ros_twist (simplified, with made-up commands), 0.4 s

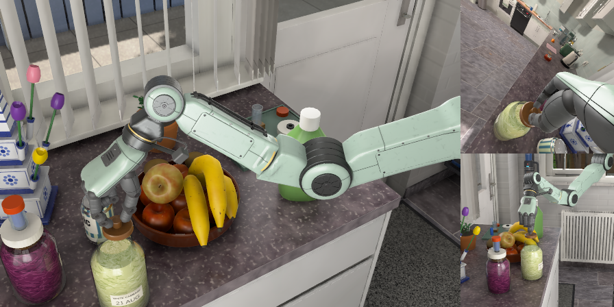R 386 715 250, 0 0 -100, 0 100 0, 5, tips 21 39 148, 21 72 149, 9 54 76, -13 51 67. Base. Camera -345 861 993, 68 -37 -63, -46 -89 2

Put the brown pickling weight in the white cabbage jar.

twist: {linear: {x: -0.014, y: 0.016, z: -0.021}, angular: {x: 0.00, y: 0.00, z: 0.00}}
gripper: {position: 0.000}
thumb: {thumb_x: 0.000, thumb_y: 0.000, thumb_z: 0.000}
index: {index_x: 0.000, index_y: 0.000, index_z: 0.000}
middle: {middle_x: 0.000, middle_y: 0.000, middle_z: 0.000}
ring: {ring_x: 0.000, ring_y: 0.000, ring_z: 0.000}
cmd_vel: {linear: {x: 0.000, y: 0.000}, angular: {z: 0.000}}
